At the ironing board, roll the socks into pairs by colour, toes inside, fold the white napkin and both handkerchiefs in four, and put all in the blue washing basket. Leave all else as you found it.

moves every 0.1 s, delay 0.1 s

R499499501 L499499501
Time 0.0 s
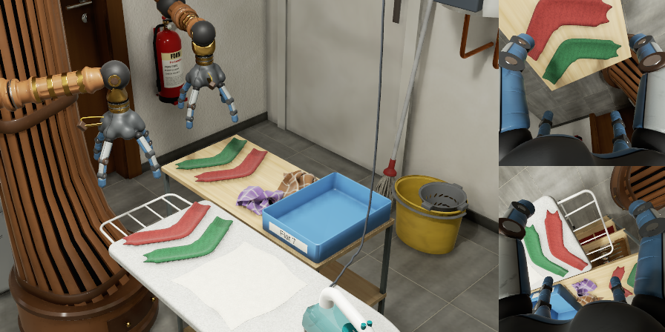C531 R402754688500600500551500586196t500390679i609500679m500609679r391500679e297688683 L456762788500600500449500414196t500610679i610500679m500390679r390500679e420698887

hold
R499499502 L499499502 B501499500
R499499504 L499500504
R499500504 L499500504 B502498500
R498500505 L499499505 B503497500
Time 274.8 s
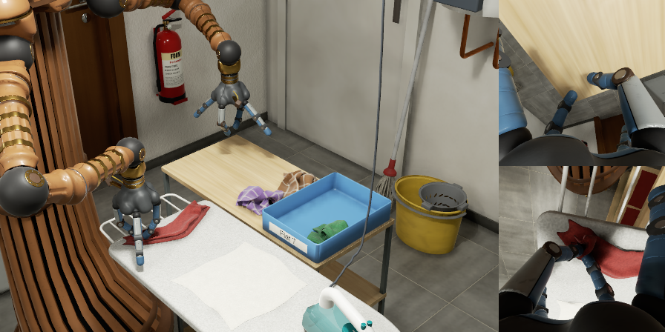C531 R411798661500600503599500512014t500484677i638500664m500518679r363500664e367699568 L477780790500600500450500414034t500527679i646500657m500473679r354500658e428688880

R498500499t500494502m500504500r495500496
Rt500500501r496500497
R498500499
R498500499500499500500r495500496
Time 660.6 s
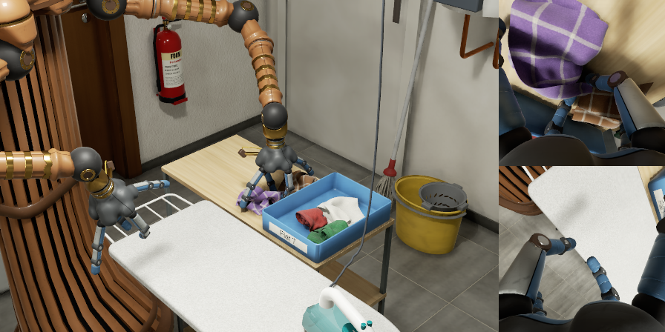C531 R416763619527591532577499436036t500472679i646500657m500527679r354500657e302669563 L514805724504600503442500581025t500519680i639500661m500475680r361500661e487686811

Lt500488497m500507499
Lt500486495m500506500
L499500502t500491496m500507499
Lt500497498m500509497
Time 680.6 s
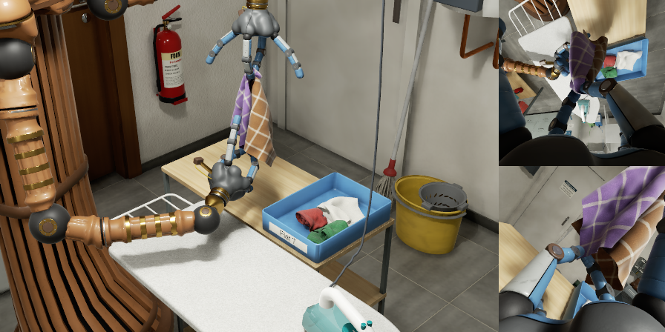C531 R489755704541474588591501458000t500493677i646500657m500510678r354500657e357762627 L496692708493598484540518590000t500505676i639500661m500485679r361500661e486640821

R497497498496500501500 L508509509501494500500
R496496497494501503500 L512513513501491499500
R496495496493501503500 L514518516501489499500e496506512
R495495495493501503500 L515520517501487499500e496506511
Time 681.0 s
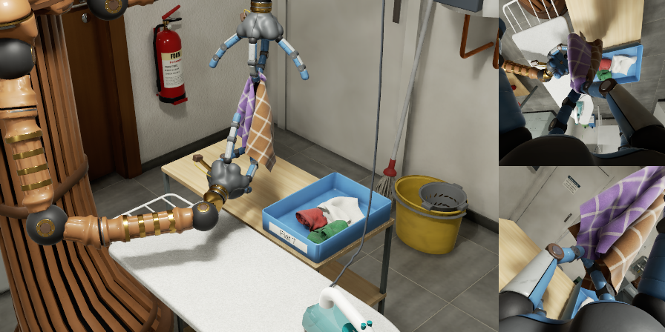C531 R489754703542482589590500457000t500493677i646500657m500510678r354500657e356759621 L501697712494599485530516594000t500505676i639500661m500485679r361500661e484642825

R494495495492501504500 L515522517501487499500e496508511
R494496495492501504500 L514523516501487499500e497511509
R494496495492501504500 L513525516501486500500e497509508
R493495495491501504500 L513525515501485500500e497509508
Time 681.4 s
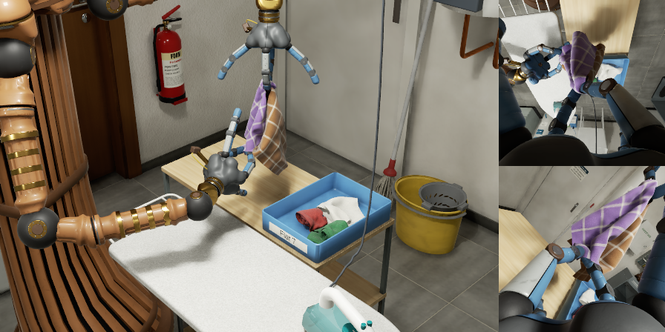C531 R487753701545495589590501455000t500493677i646500657m500510678r354500657e354753609 L508708720498599485511515598000t500505676i639500661m500485679r361500661e482646831

R492495494489502505500 L513526516502484499500
R491496494489502505500 L512528516502483499500
R491496494489501505500e511461459 L511528514501483500500
R492497494489501506500 L510528513501484500500
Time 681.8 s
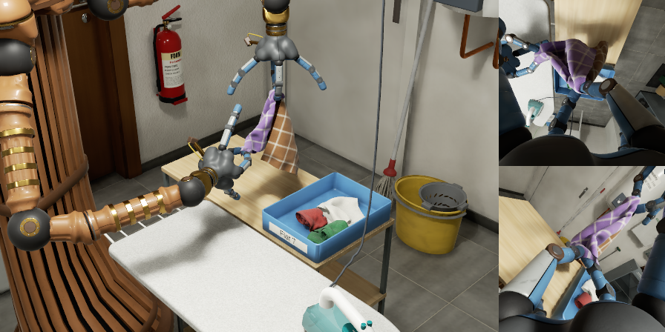C531 R484752699547513587588500453000t500493677i646500657m500510678r354500657e356739592 L515720727501599488485512598000t500505676i639500661m500485679r361500661e481651835

R493497495489502506500 L507529512501484499500e499511503
R494497497489502505500 L502529510501484499500e499512503
R495498500490502505500e515470484 L498527509500487499500e498513504
R495501502491502505500e530451478 L494527509499490499500e496515507
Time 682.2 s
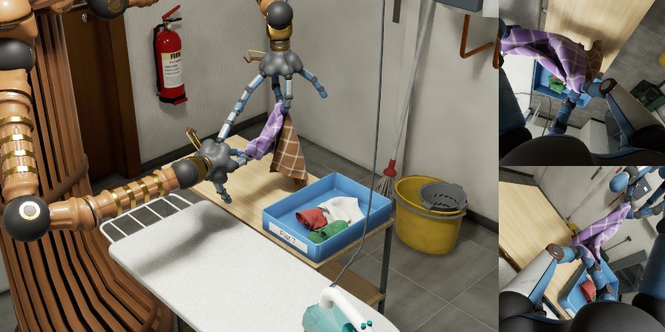C531 R482752696547531582587500450000t500493677i646500657m500510678r354500657e363720578 L518733732504599490462511592000t500505676i639500661m500485679r361500661e479656838

R494503505492502505500e540438475 L490527512499492499500e493517511
R493503507492502505500e538442483 L489526515499493499500e491517514
R491505510493502504500e522475497 L486526516498493499500e489517516
R490507510493502504500e508504505 L484526518498492499500
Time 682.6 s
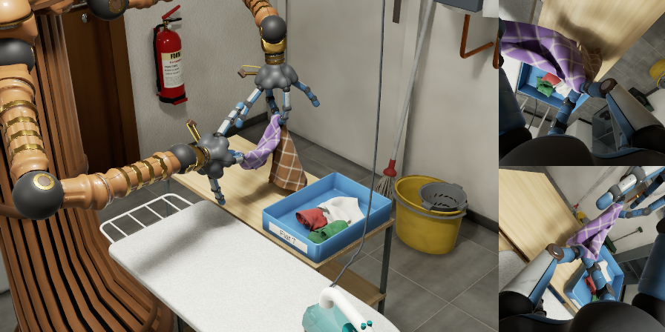C531 R480754699547544577585500448000t500493677i646500657m500510678r354500657e376700571 L514746737506599489451513586000t500505676i639500661m500485679r361500661e475663845

R489508510492502505500e503517509 L483525518498492498500
R489508511492502505500e504519511 L482526518499492499500
R490508510492503504500e507515511 L482526518499492499500
R491508510492503504500e509512510 L484526518499493499500
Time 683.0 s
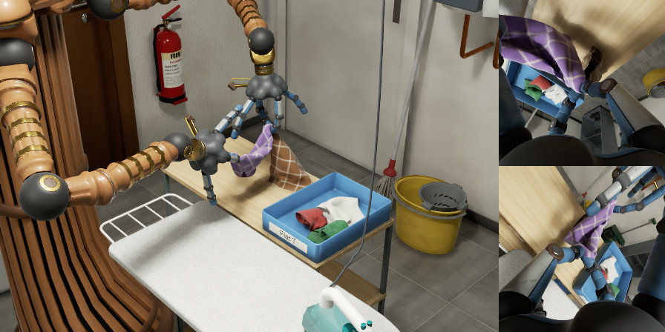C531 R475758703546556569583500445000t500493677i646500657m500510678r354500657e377708575 L508758746510599487440516579000t500505676i639500661m500485679r361500661e468671853

R492507509493502505500e510511510 L485526517498495499500
R491507509494502504500e511509510 L484525516498498499500
R491507511495502504500 L484525516
R492506511495502504500 L484525515499500499500
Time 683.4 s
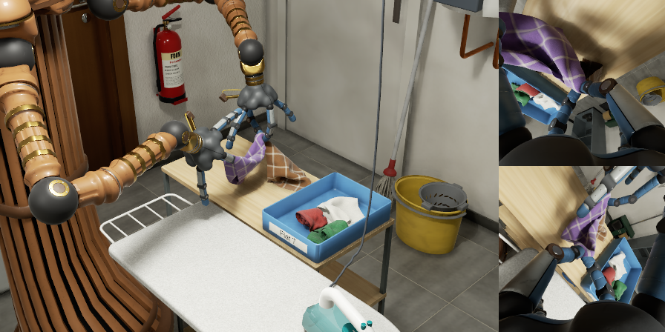C531 R472762707544565562581500442000t500493677i646500657m500510678r354500657e381713580 L501770753512598485436519575000t500505676i639500661m500485679r361500661e459678861

R493506511494502504500 L484525515499500498500
R493506512494502504500 L483525516499500498500
R493507513495502504500 L483524516498500499500
R493507513495502503500 L484524516498500499500
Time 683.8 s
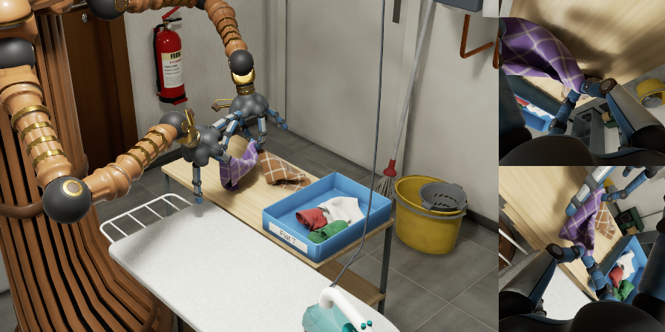C531 R469766713541573555580500440000t500493677i646500657m500510678r354500657e388716585 L495782760514598483437522574000t500505676i639500661m500485679r361500661e449686868

R493506513495502503500 L483524515499500499500e480511511
R494506514495502504500 L483523515499500499500e480510510
R495506513495502504500 L484521513499500498500e480511509
R495505511495501503500 L486518512
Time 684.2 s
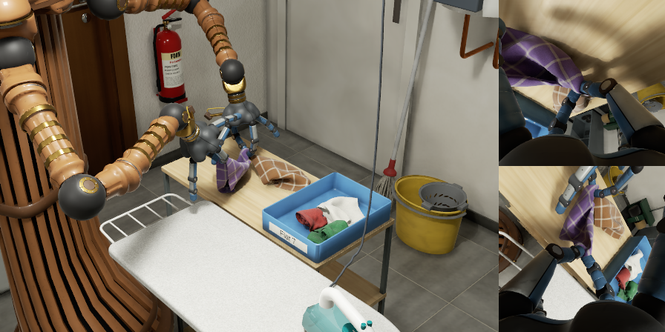C531 R467769719538579548578501437000t500493677i646500657m501510678r354500657e396718592 L488793768516597481437525574000t500505676i639500661m500485679r361500661e439691873

R496503507497501501500 L490512509
R497501504499501501500 L493507505499500500500
hold
L498500500
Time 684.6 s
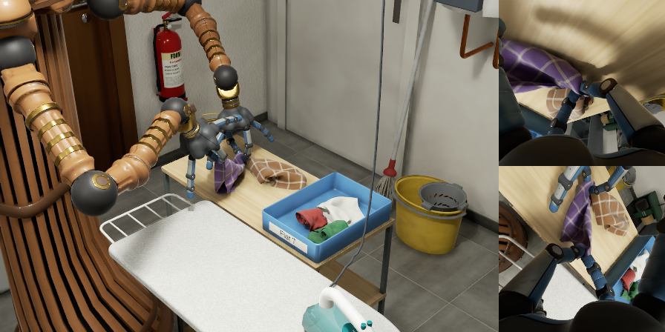C531 R466771722536582544577500436000t500493677i646500657m501510678r354500657e399718595 L485798771517596480437526573000t500505676i639500661m500485679r361500661e435692875

hold
hold
hold
hold
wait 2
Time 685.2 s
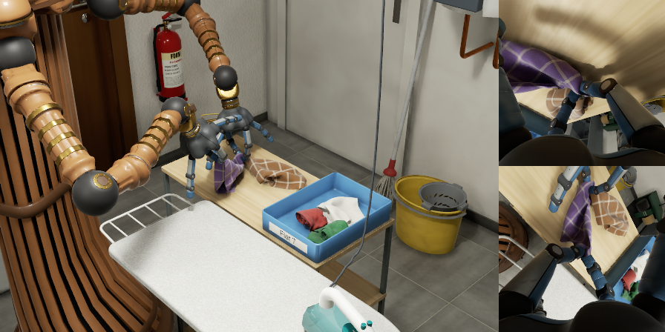C531 R466771722536582544577500436000t500493677i646500657m501510678r354500657e399718595 L485798771516597480437526573000t500505676i639500661m500485679r361500661e435692875

hold
Lt500504502m500504497
Lt500508501m500494500
Lt500508501
Lt500509500m500494500
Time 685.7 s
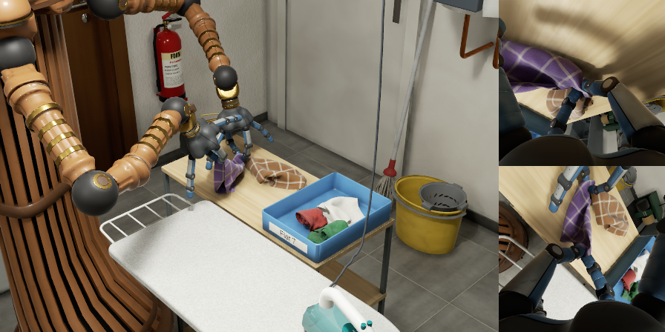C531 R466771722536582544577500436000t500493677i646500657m501510678r354500657e399718595 L485798771516597480437526573010t500512677i639500661m500483678r361500661e435692875

Lt500509500m500494500
Lt500509500m500494500
Lt500509500m500494500
Lt500511501m500494500
